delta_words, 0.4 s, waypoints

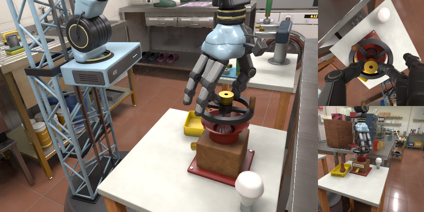R 148 289 542, 0 100 0, -93 0 -37, 31, tips 0 -28 176, 30 95 176, 0 26 178, -30 95 177. Camera 1357, -4 50 87, 100 8 0

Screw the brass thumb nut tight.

R up 1 cw 44 close 15t500513496i500500500m500480493r500500500
